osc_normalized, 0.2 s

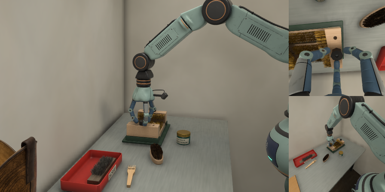R 591 -117 98, 0 1 -100, 60 80 1, 40, tips 0 -28 146, 24 14 147, -24 14 147. Base. Camera 357 1185 529, 17 -96 -24, -98 -18 1

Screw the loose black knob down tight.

[0.000, 0.000, 0.000, 0.000, 0.000, -0.005, 0.54, 0.000, 0.021, 0.000, -0.024, -0.012, 0.000, 0.022, -0.010, 0.000, 0.000, 0.000, 0.000]
